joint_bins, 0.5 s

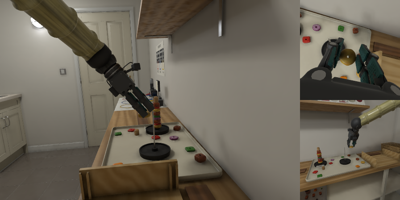R joints 138 31 46 115 -99 -58 -88, 785 -122 204, 60 -11 -79, -17 -98 0, 42. Torso joints 569. Camera 656 -752 343, 22 96 -17, 97 -24 -5

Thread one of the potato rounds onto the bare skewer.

126 113 139 118 140 127 126 87 128
